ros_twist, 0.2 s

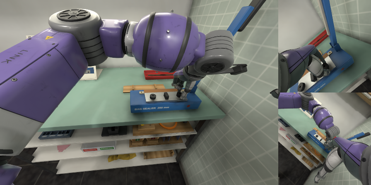R 338 -152 261, 0 0 -100, 80 60 0, 96, tips 15 -12 123, 21 106 124, 4 106 125, -13 107 122. L 579 -17 84, 0 1 -100, -95 -32 0, 12, tips 16 -28 124, 15 -66 125, 6 -43 74, -10 -40 66. Base. Head 22 37. Camera 215 32 335, 74 30 -61, 37 -93 0

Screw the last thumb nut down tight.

right_twist: {linear: {x: 0.000, y: 0.000, z: 0.000}, angular: {x: 0.00, y: 0.00, z: 0.00}}
right_gripper: {position: 0.096}
right_thumb: {thumb_x: 0.000, thumb_y: 0.000, thumb_z: 0.000}
right_index: {index_x: 0.000, index_y: 0.000, index_z: 0.000}
right_middle: {middle_x: 0.000, middle_y: 0.000, middle_z: 0.000}
right_ring: {ring_x: 0.000, ring_y: 0.000, ring_z: 0.000}
left_twist: {linear: {x: -0.002, y: 0.002, z: 0.000}, angular: {x: 0.01, y: 0.01, z: -2.09}}
left_gripper: {position: 0.000}
left_thumb: {thumb_x: 0.007, thumb_y: -0.036, thumb_z: -0.011}
left_index: {index_x: 0.006, index_y: 0.034, index_z: -0.011}
left_middle: {middle_x: 0.000, middle_y: 0.000, middle_z: -0.010}
left_ring: {ring_x: 0.000, ring_y: 0.000, ring_z: -0.012}
cmd_vel: {linear: {x: 0.000, y: 0.000}, angular: {z: 0.00}}
head: {pan: 0.00, tilt: 0.00}
